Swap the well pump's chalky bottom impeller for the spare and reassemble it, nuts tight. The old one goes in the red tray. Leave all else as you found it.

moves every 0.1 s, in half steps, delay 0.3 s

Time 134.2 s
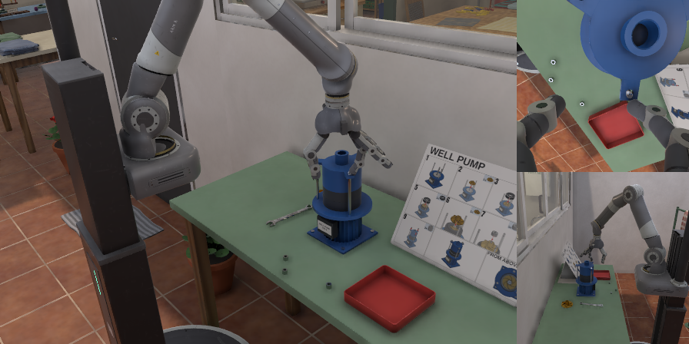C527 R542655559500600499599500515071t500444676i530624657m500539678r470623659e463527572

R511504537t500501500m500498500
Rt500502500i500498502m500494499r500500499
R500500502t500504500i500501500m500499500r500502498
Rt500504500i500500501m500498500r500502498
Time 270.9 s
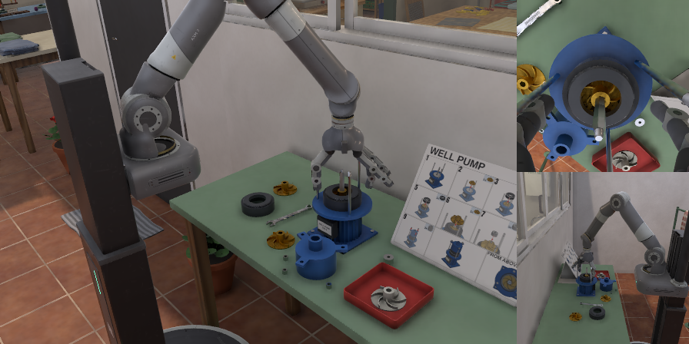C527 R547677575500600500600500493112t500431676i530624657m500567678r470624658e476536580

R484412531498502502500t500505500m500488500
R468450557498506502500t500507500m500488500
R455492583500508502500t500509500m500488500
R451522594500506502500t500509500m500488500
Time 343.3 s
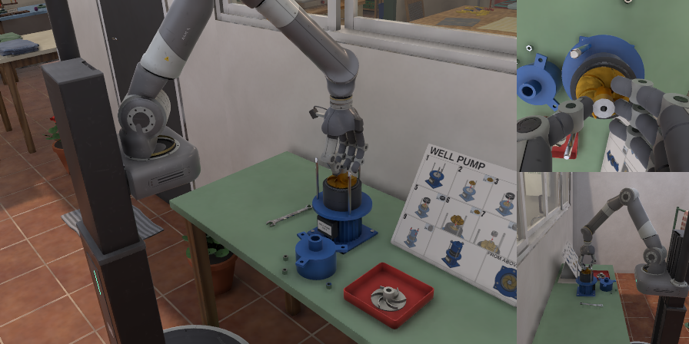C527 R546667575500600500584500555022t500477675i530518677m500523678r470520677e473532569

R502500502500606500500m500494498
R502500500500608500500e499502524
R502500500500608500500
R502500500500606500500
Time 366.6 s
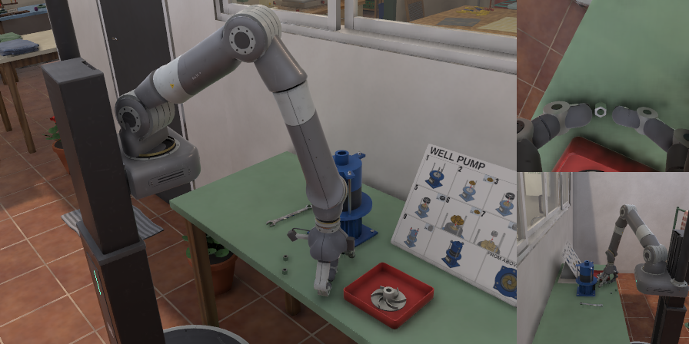C527 R530722516500600500537500593022t500476658i530624658m500521660r470625656e493562528

Rm500495500
Rt500503500m500495500
Rt500503500m500495500
Rt500503500m500495500
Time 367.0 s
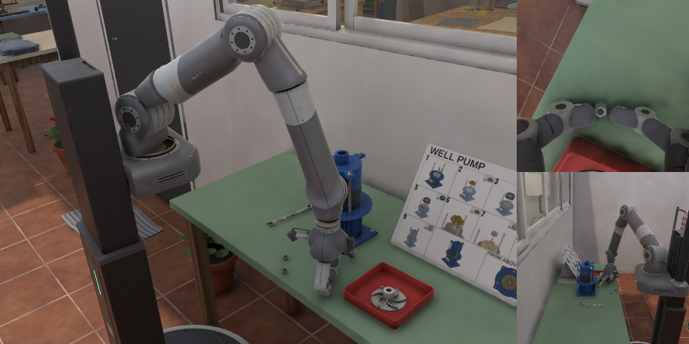C527 R530722516500600500537500593011t500482658i530624657m500517660r470625657e493562528

Rt500499500m500499500
Rt500501498i500499501m500497498r500498502
Rt500502498i500495504m500495497r500494505
Ri500493506m500496497r500493506
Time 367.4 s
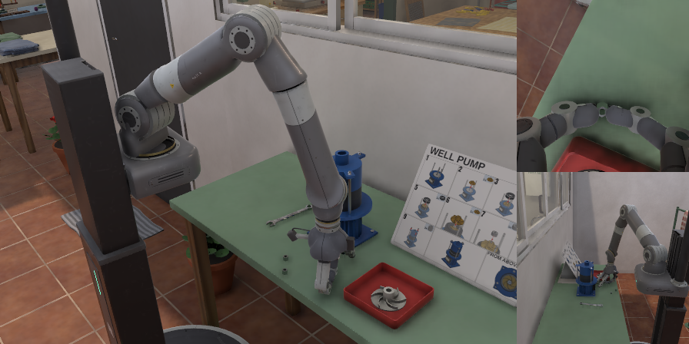C527 R530722516500600500537500593007t500483658i530624657m500513660r470625657e493562528

Rt500503499i500492506m500495498r500492506
Ri500492506r500492506
Ri500492506r500492506
Rt500503498i500492505m500495498r500492505
R500500500i500492505r500492505
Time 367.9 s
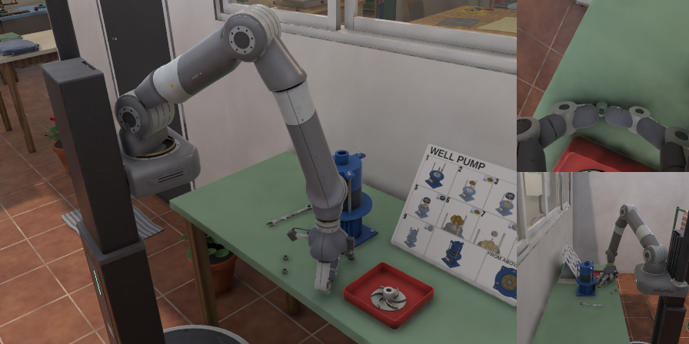C527 R530722516500600500537500593006t500483658i530617664m500513659r470617663e493562528

R500476500500492500500i500492505r500492505
R500442502500480500500i500492505r500492505
R499416508500466500500i500492505r500492505
R498404516500456500500
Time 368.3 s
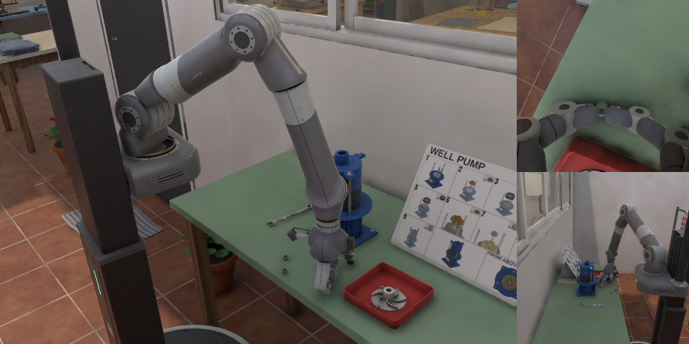C527 R530721516500600500536500593006t500483658i530608670m500513660r470608669e492560528

R500402526500452500500r500495502
R501402536500452502500
R501408546500450502500
R498414555500450502500r500497501
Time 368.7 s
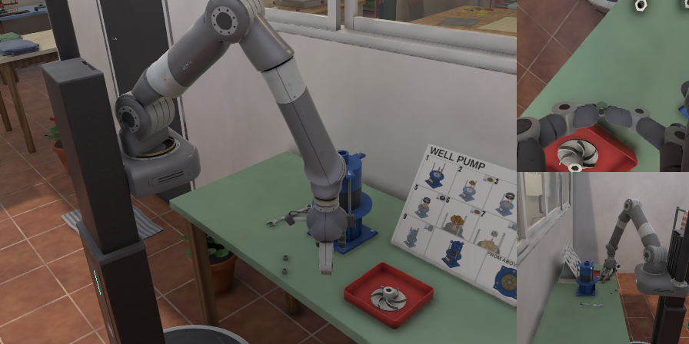C527 R530703519501600500509500600006t500483658i530599675m500513660r470600675e480545530

R499420565500452502500
R501424575500452502500
R499432581500450502500
R498440587502450502500
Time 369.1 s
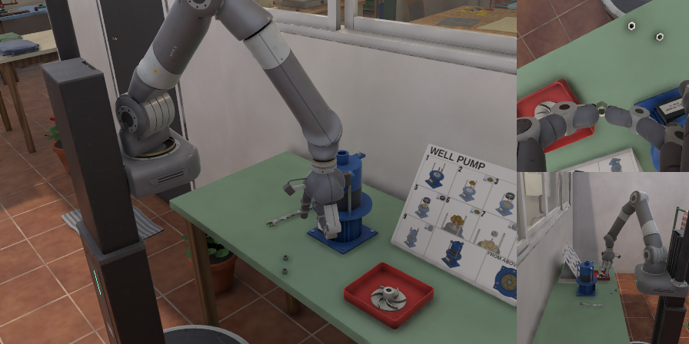C527 R529683529501600499472501596006t500483658i530599675m500513660r470596676e468534536

R499446589502450502500
R499450593502450500500
R499454595500452500500
R499456593500452502500
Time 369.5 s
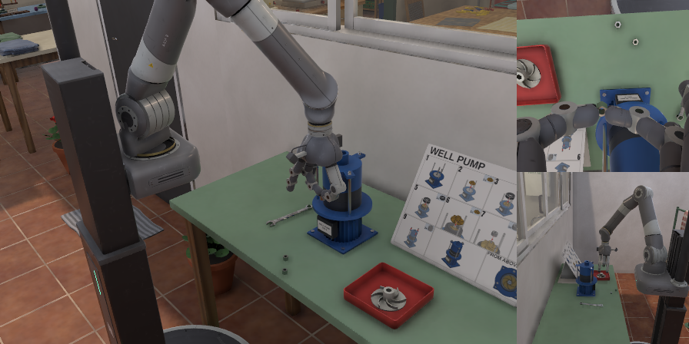C527 R529667549500600499434501575006t500483658i530599675m500513660r470595676e460527544

R501460593502452502500
R501466589502454502500
R498486573500464500500
R499508551500474500500
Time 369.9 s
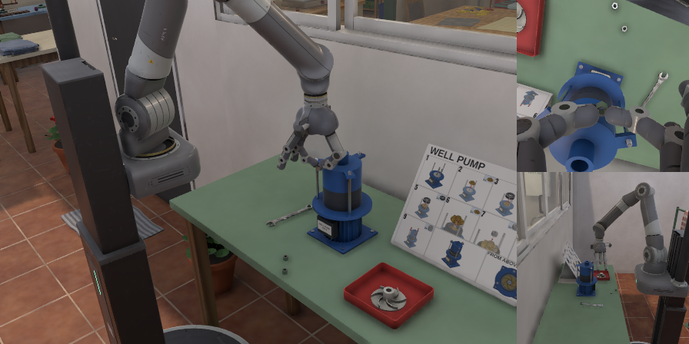C527 R529657570500600499411501546006t500483658i530599675m500513660r470595676e456524551

R500512526502484502500
hold
R500500500
hold
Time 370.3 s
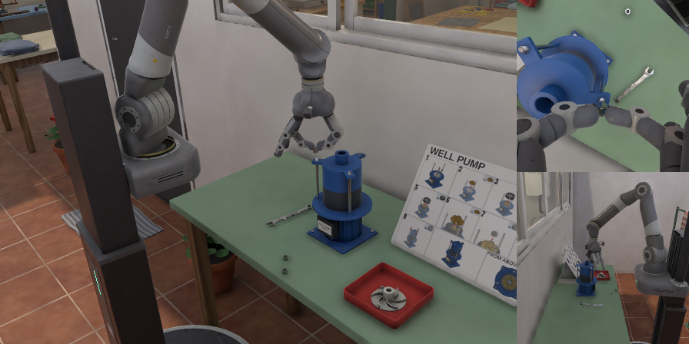C527 R529656582500600499404500526006t500483658i530599675m500513660r470595676e458525553

hold
R502508500
R502516500
R502518500
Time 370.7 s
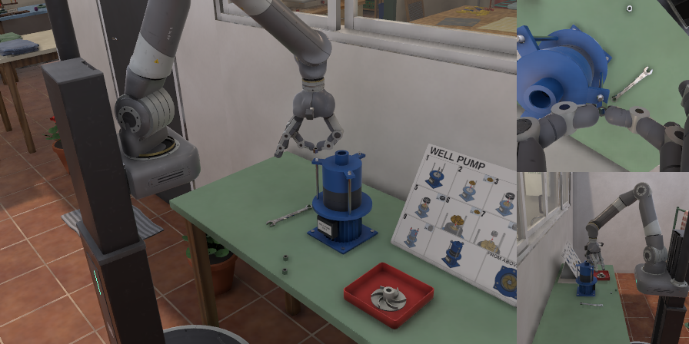C527 R529656582500600500403500525006t500483658i530599675m500513660r470595676e458525552

R500516500
R500514500
R500512500500502498500
R500508500500514498500
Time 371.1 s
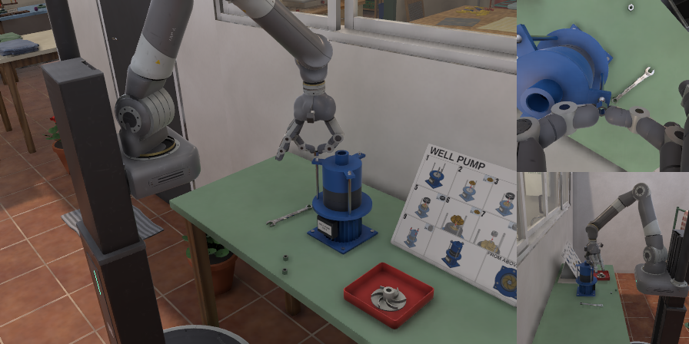C527 R529659582500600500403500525006t500483658i530599675m500513660r470595676e461526552

R500504500500528500500t500503499m500494497
R500502500500546500500
R500502500500564500500
R500504500500580500500
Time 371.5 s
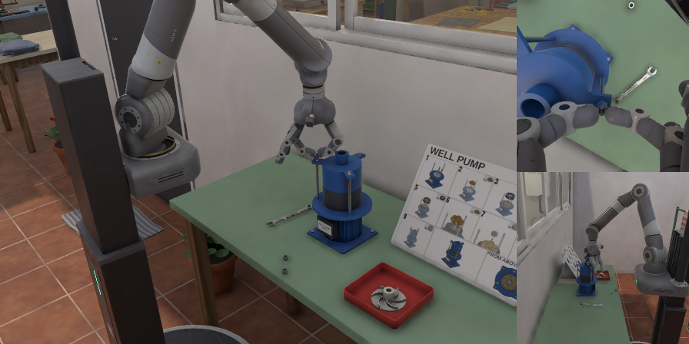C527 R529661582500600500407500536006t500483657i530599675m500512659r470595676e462526552

R500502500500592500500
R500502500500596500500
R500502500500596500500
R500502500502596500500
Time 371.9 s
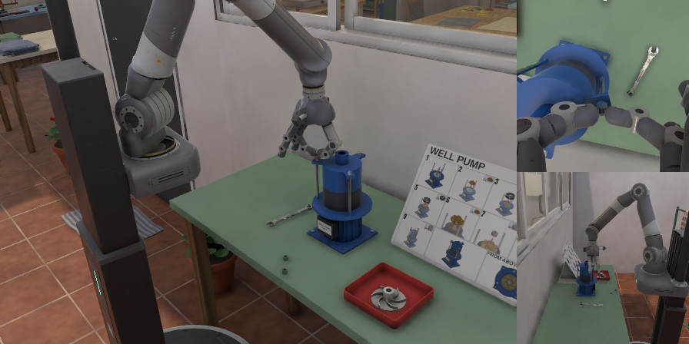C527 R529661582501600500441501581006t500483658i530599675m500512659r470595676e461525557

R500504500502596500500
R500504500500596500500
R500502500500596502500
R500502500502596500500
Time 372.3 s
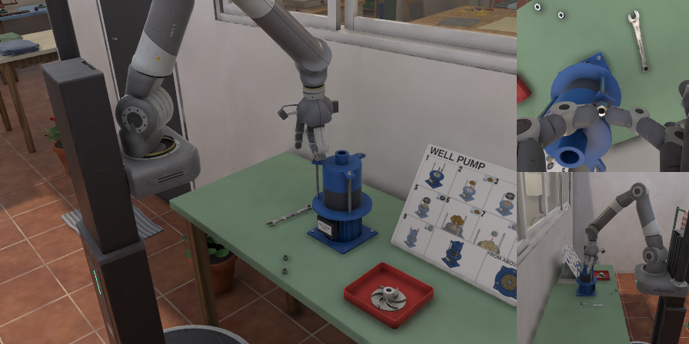C527 R530661582501600500501500600006t500483658i530599675m500512659r470595676e460525561

R500504500502594500500
R498504500500564500500
hold
R498502502500504500500
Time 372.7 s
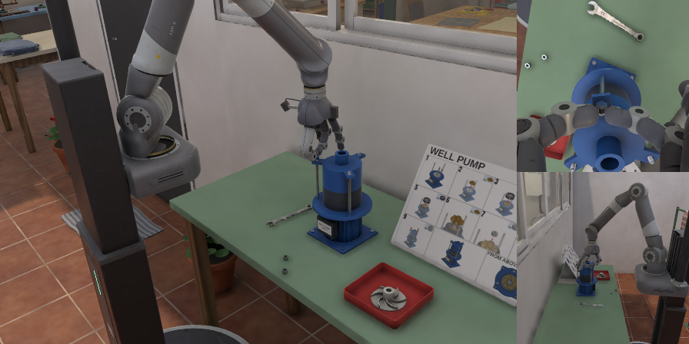C527 R530661582501600500568499574006t500483658i530599675m500512659r470595676e460525565

hold
R500500500
hold
hold
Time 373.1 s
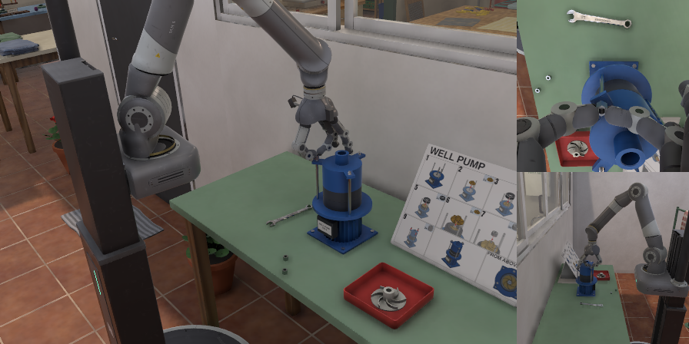C527 R530661582501600500581500559006t500483658i530599675m500512659r470595676e459525565

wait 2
Rt500502500m500497499
R498502502t500499500m500501500
Rt500498500m500502500
Rt500497500m500503500
R500502500t500495500m500505500
Rt500494500i500509495m500507500r500510495
Ri500514491r500519489
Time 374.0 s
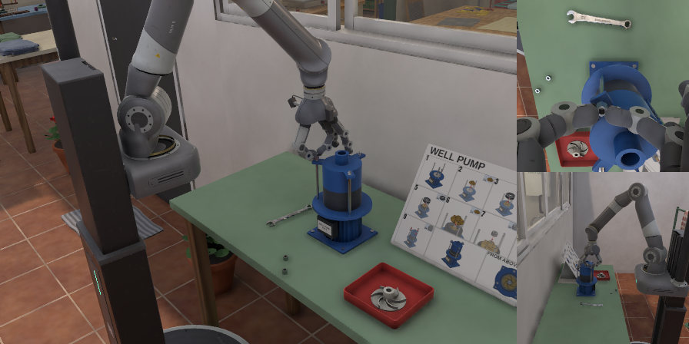C527 R530662582501600500581500559009t500482658i530599675m500514660r470595676e459525565

Ri500519488r500520489
Ri500517488m500502501r500519487
Ri500513490r500512491
Rr500508493
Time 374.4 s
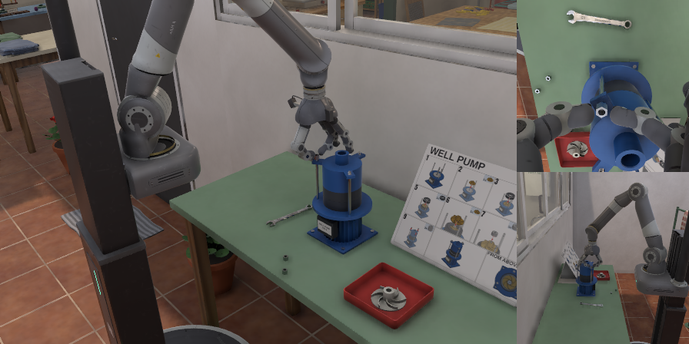C527 R530662582501600500581500559020t500477658i530611668m500520660r470610668e459525565

Ri500503497r500505496
R500480500r500503497
R500448500i500503497
R492424487r500501499
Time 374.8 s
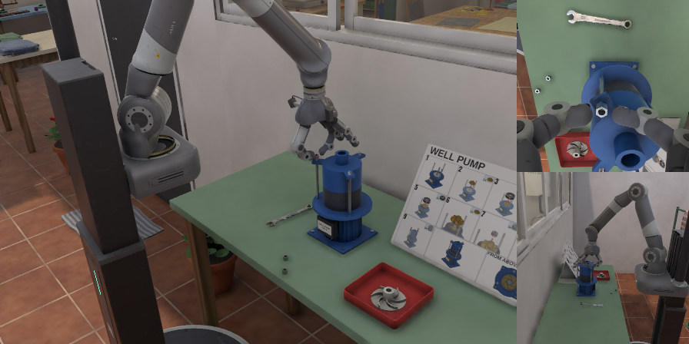C527 R530662582501600500581500559022t500476658i530622659m500521660r470623658e459525565

R482418470500498502500
R470438448500496502500i500505496
R459474425500496502500
R451506414500496502500i500503497
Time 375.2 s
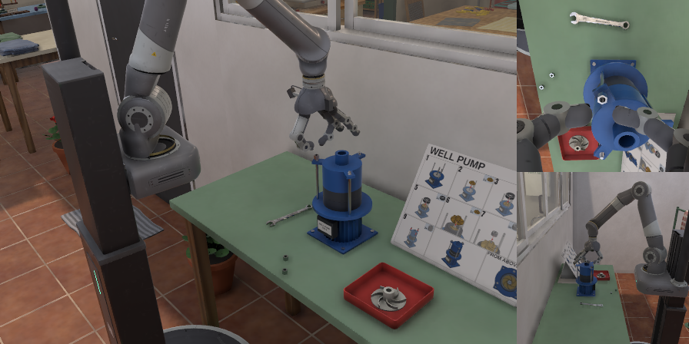C527 R528650580501600500580499559022t500476658i530622660m500521660r470624657e448520565

R453528414498496500500
R456544417498496500500
R456554421498496502500i500499501
R462562429500496502500
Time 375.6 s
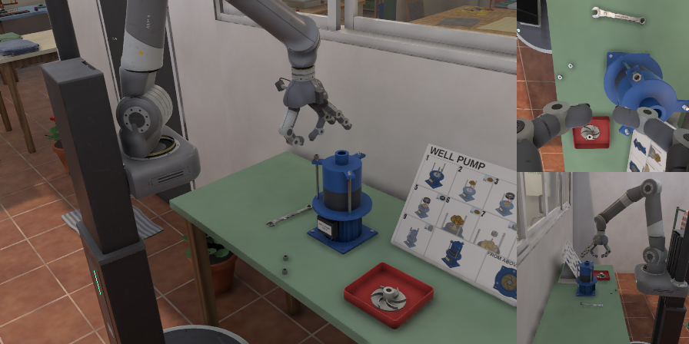C527 R519645564501600500578499562022t500476658i530625656m500521660r470625657e439518562

R465572436500496500500
R470582446
R473586453498496500500
R478592461498496500500
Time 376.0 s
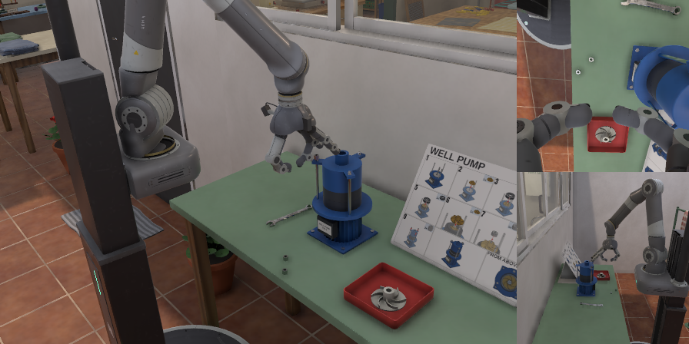C527 R510658548500600501576499565022t500476658i530625657m500521660r470625657e443519558

R483596468498496498500
R486598476498496498500
R489600481500496498500
R492602487500496498500
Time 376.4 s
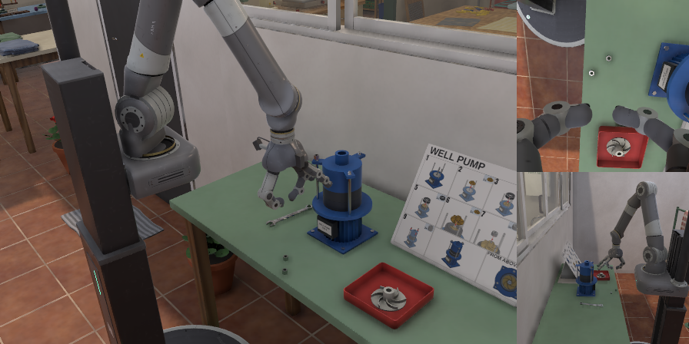C527 R505681537500600500574500567022t500476658i530624657m500521660r470625657e459525551

R497600490498496498500
R497590496
R500574500500498498500
R500548500500498498500
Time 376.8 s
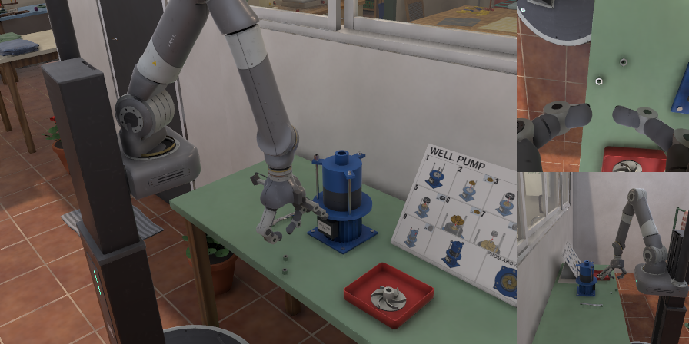C527 R502703533500600500572500569022t500476658i530624657m500521660r470625657e478539542

R500520500
hold
hold
R500502500
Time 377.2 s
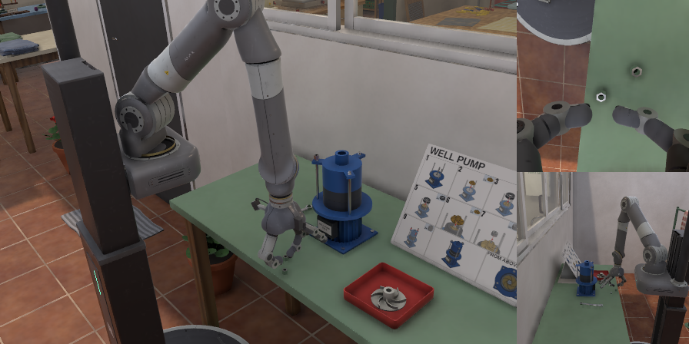C527 R502714533500600500571500570022t500476658i530624657m500521660r470625657e487548539

R500520500500498500500
R498538502500496500500
R498538502
R500526500
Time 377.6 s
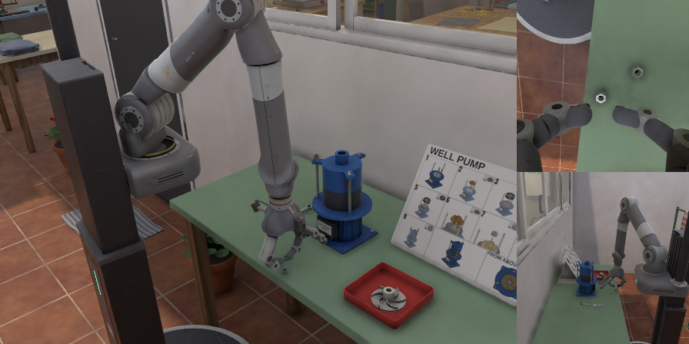C527 R502716533500600500571500571022t500476658i530624657m500521660r470625657e488549538

R500512500
R500504500
hold
hold
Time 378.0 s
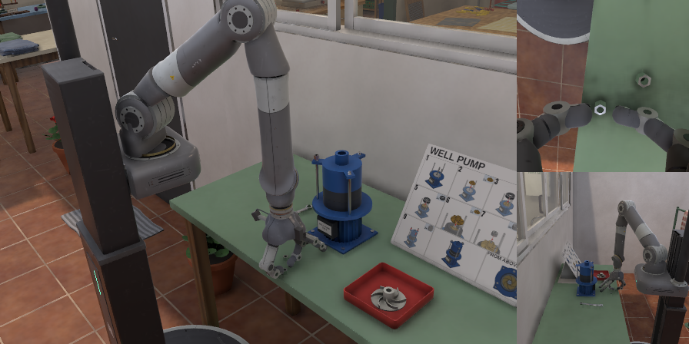C527 R502722533500600500570500571022t500476658i530624657m500521660r470625657e492555537

Rt500504500m500495500
Rt500505500
Rt500505500m500495500
Rt500504500m500494500
Rt500503500m500495500
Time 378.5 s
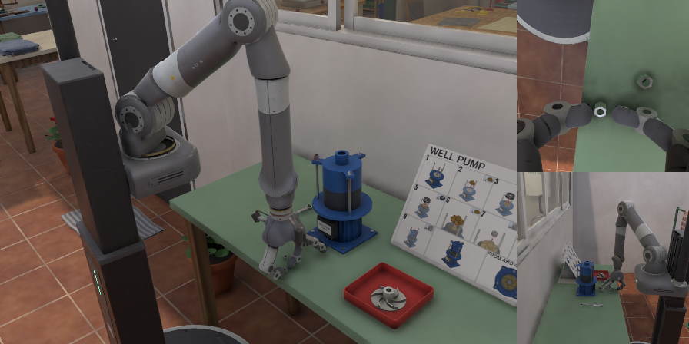C527 R502722533500600500570500571017t500478658i530624657m500518660r470625657e492555537

Rt500503500m500495500
Rt500504500m500494500
Rt500500499m500497498r500499501
Rt500502498i500495504m500495496r500494505
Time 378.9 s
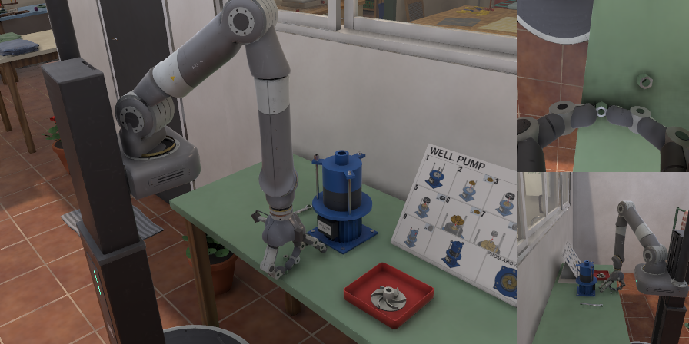C527 R502722533500600500570500571007t500482659i530624657m500512661r470625657e492555537

Ri500493506r500493506
Rt500504498i500493506m500495498r500492506
Ri500492506r500492506
Ri500492506m500494498r500492506
Ri500492506r500492505
Ri500492505r500492505
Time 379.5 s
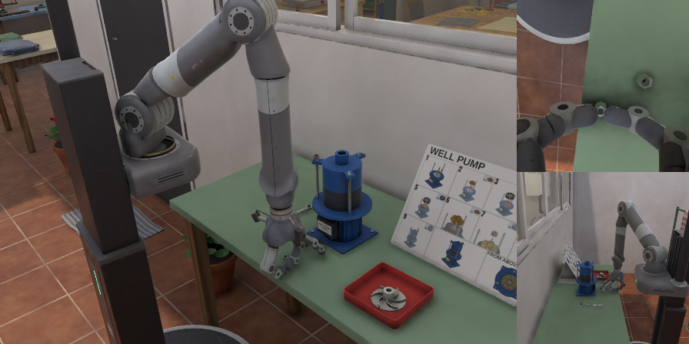C527 R502722533500600500570500571006t500482658i530617663m500511660r470616663e492555537

R500496500500498500500i500492505r500492505
R500468500500486500500i500493504r500492505
R502436502500470500500i500492505r500492505
R503414506500452500500t500504498i500493504r500491504
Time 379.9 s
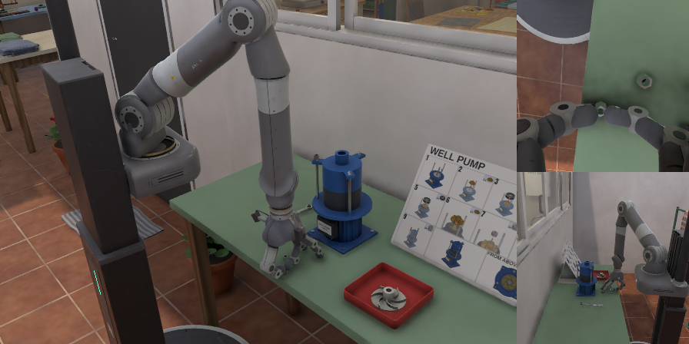C527 R502722533500600500570500572006t500482658i530608670m500511660r470607669e492554537

R505402507500438500500
R512398510500434502500r500495502
R518400514500432502500
R523402521500432502500
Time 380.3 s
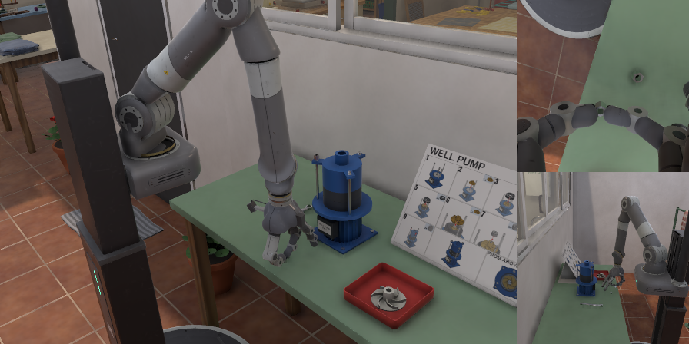C527 R503707534501600500547500588005t500482658i530601674m500511660r470598674e478539539

R530404526500432502500
R537410535500432500500
R544416540500432500500
R549422548500432502500
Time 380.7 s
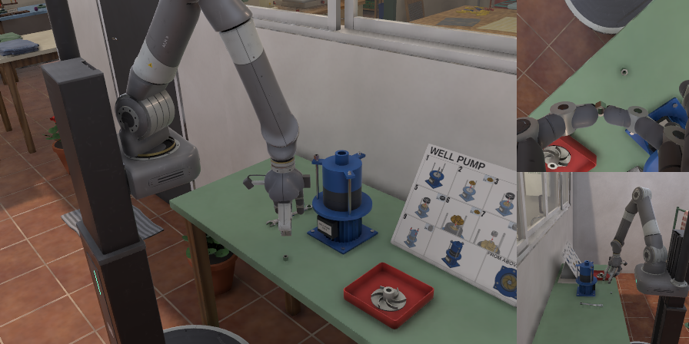C527 R507685538500600500497500600005t500482658i530599675m500511660r470595676e459527541

R556430553500434502500
R563438558502434502500
R567446561502432502500
R570456565500432500500
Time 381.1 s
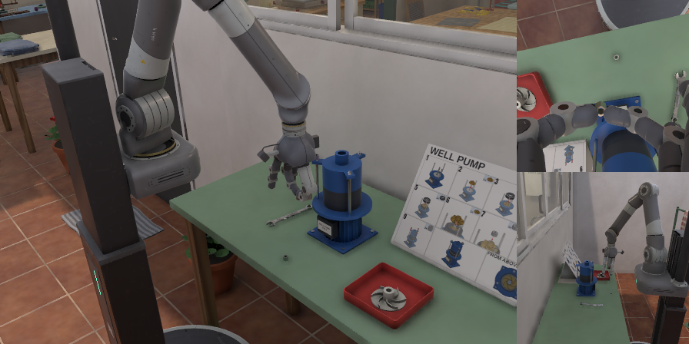C527 R517667547501600499448501585005t500482658i530599675m500511660r470595676e451523546

R572462568500436500500
R573466570502452500500
R574470568502472500500
R574476568500488500500
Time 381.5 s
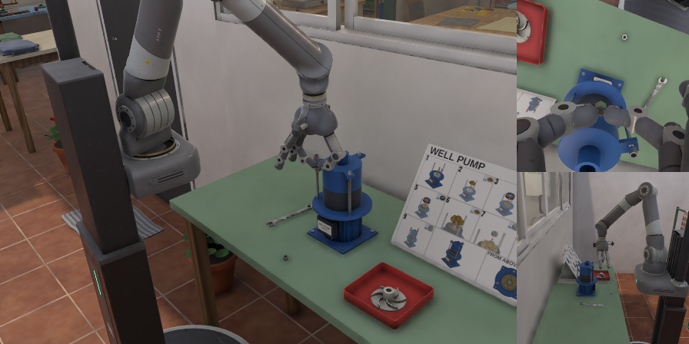C527 R531656561500600499412500548005t500482658i530599675m500511660r470595676e457525545

R575484570
R570500567
R563516560502500498500
R542532540
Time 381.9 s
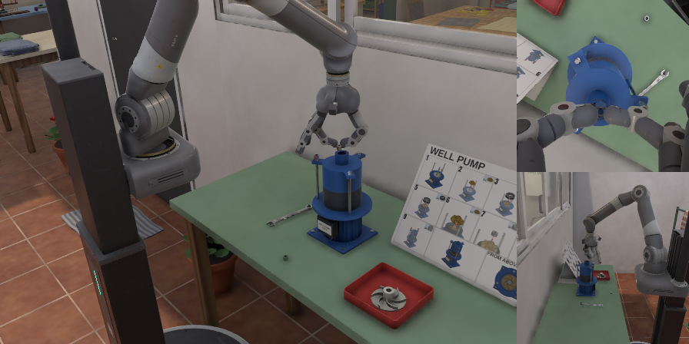C527 R550649578499600499405499531005t500482658i530599675m500511660r470595676e470532547

R521540519
R505526505
R500508500
hold
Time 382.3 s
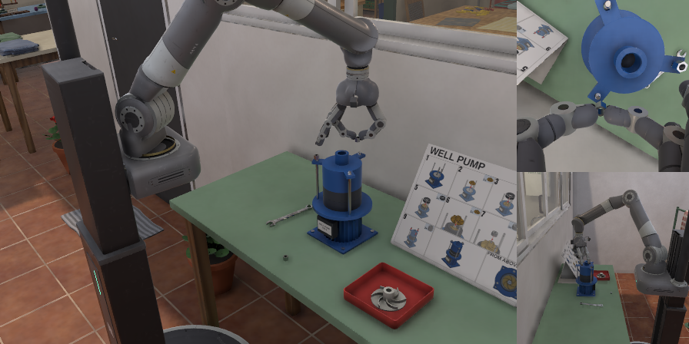C527 R559654587499600500405499531005t500482658i530599675m500511660r470595676e481539550

hold
R500508500
R502518500
R502520500
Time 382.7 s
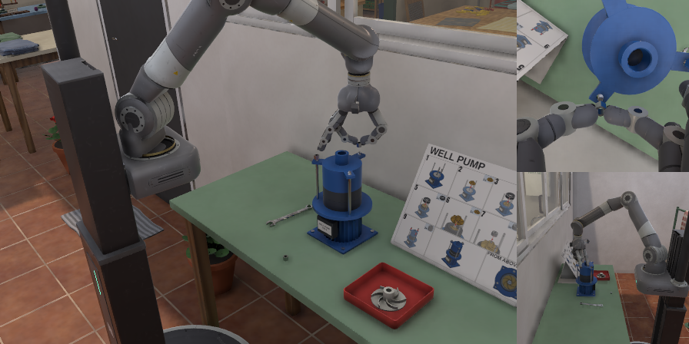C527 R559656587500600500405500531005t500482658i530599675m500511660r470595676e481539550

R500516500
R498512500
R500510500500502500500
R500508500500516500500
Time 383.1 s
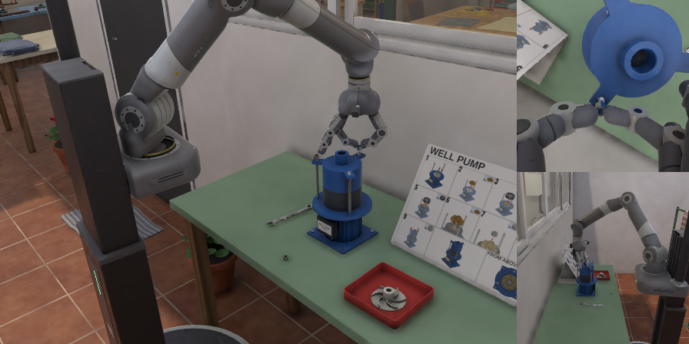C527 R560660587500600500405500531005t500482658i530599675m500511660r470595676e483541550

R500502500500532500500
R500502502500550500500
R500502502500568500500
R502502502500584500500
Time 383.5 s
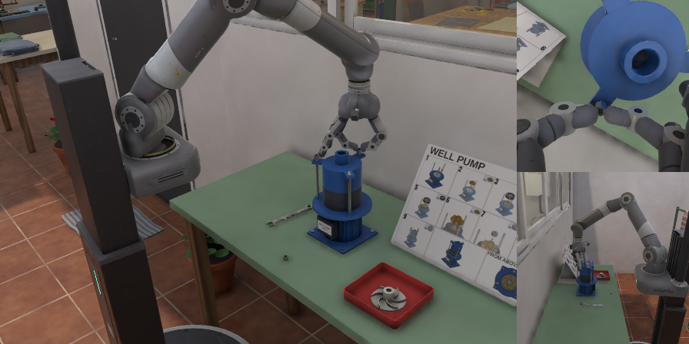C527 R560661587500600500408500539006t500482658i530599675m500511660r470595676e483541551

R502502502500596500500
R502502502500600500500
R502502500500600500500
R502504500500600500500
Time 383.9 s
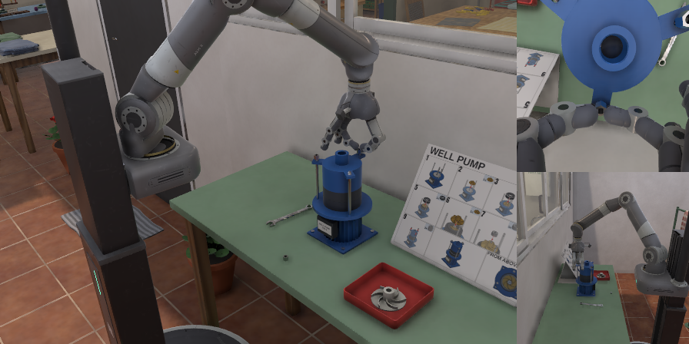C527 R560661587500600500442500582006t500482658i530599675m500511660r470595676e482540556

R502502500500602500500
R502502500500600500500
R502502500500600500500e497498521
R502502498500600500500
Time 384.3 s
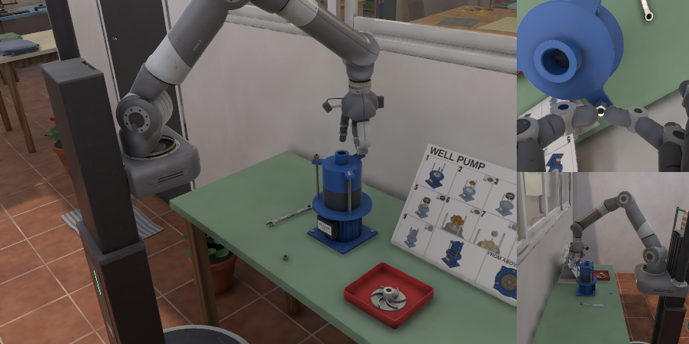C527 R560661587500600500516500599006t500482658i530599675m500511660r470595676e482538562

R500502498500602500500
R500504498500600500500
R500504498500600498500
R500502498500600498500
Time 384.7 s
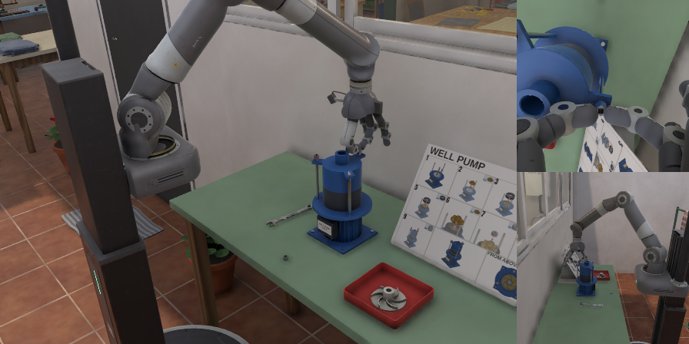C527 R561661587500600500580500559006t500482658i530599675m500511660r470595676e481538567

R500502498500600500500
R500504498502600500500
R498504498500602500500
R498502500500602500500
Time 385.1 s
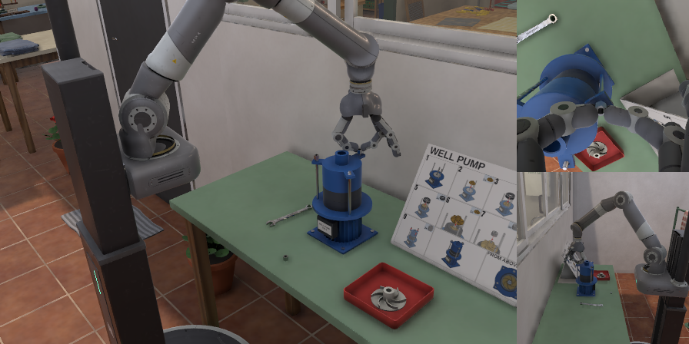C527 R561661586500600500597500477006t500482658i530599675m500511660r470595676e480537574

R498504500500600500500
R498504500500600500500
R498502500500592500500e497502523
R498502500500558500500
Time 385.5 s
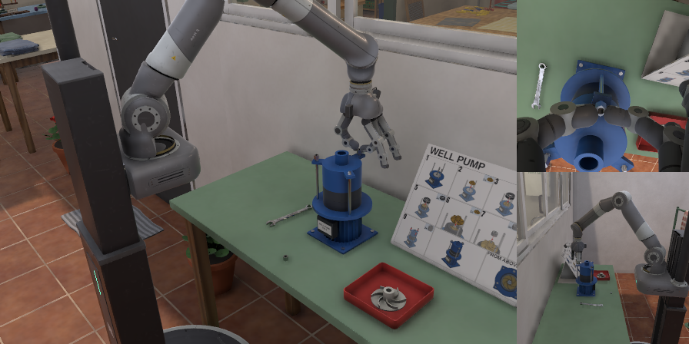C527 R561661586500600500561500420006t500482658i530599675m500511660r470595676e478537580

hold
hold
hold
Rt500502499i500499500m500497499
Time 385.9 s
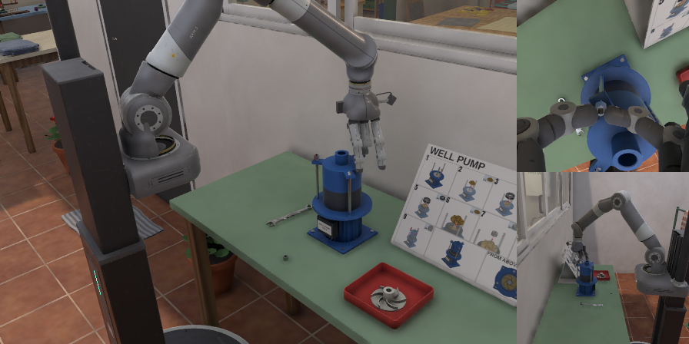C527 R560661586501600500510500401006t500482658i530599675m500511660r470595676e478538583

Rt500499500i500501500m500499500
Rt500498500i500501500m500502500
Rt500497500m500503500
Rt500495500i500499500m500505500
Rt500493500i500506496m500510500r500508496
R500500500t500496500i500516490r500519490
